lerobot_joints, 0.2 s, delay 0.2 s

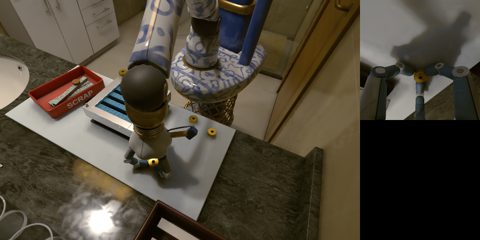R joints -15 40 13 77 -9 63 9, 567 219 11, 1 0 -100, 94 35 1, 26, tips 0 -21 133, 18 10 133, -18 10 133. Torso joints 400. Camera 722 414 481, -51 -39 -77, -65 76 4
{"j1.pos": -15.4, "j2.pos": 40.5, "j3.pos": 12.8, "j4.pos": 76.7, "j5.pos": -9.3, "j6.pos": 63.2, "j7.pos": 9.0, "grip.pos": 18, "thumb_x.pos": 0.0, "thumb_y.pos": -21.3, "thumb_z.pos": 133.1, "index_x.pos": 18.0, "index_y.pos": 10.3, "index_z.pos": 133.2, "middle_x.pos": -17.6, "middle_y.pos": 10.1, "middle_z.pos": 133.1, "t1.pos": 400.3}

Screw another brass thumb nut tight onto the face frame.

{"j1.pos": -15.4, "j2.pos": 40.5, "j3.pos": 12.8, "j4.pos": 76.7, "j5.pos": -9.3, "j6.pos": 63.2, "j7.pos": 9.0, "grip.pos": 5, "thumb_x.pos": 0.0, "thumb_y.pos": -18.9, "thumb_z.pos": 131.3, "index_x.pos": 13.0, "index_y.pos": 7.5, "index_z.pos": 130.6, "middle_x.pos": -12.5, "middle_y.pos": 7.0, "middle_z.pos": 130.6, "t1.pos": 400.3}
